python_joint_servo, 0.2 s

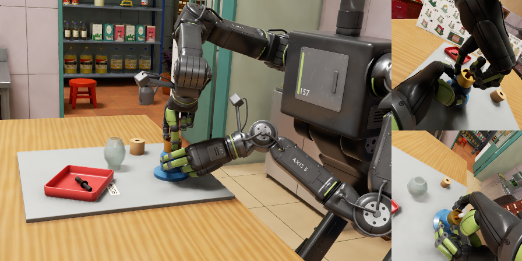R joints 106 5 -115 73 -72 110 -5, 480 -97 95, 2 -2 -100, -39 -92 2, 38, tips 10 18 124, 25 69 125, 6 73 125, -10 43 56, -22 42 51. L joints 26 15 -52 116 -3 -60 105, 473 -85 54, 28 -82 -49, -95 -32 -1, 52, tips 17 -13 124, 23 -81 126, 6 -79 125, -10 -43 56, -22 -42 51. Torso joints 372. Base. Camera 1033 852 459, -52 -80 -29, -85 53 7
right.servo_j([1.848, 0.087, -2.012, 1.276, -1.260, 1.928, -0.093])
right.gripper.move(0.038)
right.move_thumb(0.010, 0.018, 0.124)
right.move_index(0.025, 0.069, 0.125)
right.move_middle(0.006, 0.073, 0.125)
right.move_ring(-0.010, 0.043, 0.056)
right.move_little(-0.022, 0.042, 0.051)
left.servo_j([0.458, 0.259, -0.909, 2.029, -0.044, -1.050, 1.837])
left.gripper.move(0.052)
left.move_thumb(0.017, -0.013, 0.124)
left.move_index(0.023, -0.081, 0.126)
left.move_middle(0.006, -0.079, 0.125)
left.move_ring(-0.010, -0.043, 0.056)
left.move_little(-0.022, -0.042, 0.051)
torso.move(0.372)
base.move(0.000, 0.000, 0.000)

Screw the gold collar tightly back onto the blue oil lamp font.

right.servo_j([1.852, 0.093, -2.010, 1.296, -1.278, 1.916, -0.135])
right.gripper.move(0.054)
right.move_thumb(0.012, 0.008, 0.123)
right.move_index(0.025, 0.081, 0.125)
right.move_middle(0.006, 0.084, 0.125)
right.move_ring(-0.010, 0.041, 0.058)
right.move_little(-0.022, 0.041, 0.053)
left.servo_j([0.456, 0.252, -0.907, 2.029, -0.054, -1.058, 1.842])
left.gripper.move(0.037)
left.move_thumb(0.024, -0.053, 0.113)
left.move_index(0.022, -0.062, 0.122)
left.move_middle(0.006, -0.062, 0.120)
left.move_ring(-0.010, -0.042, 0.056)
left.move_little(-0.021, -0.041, 0.051)
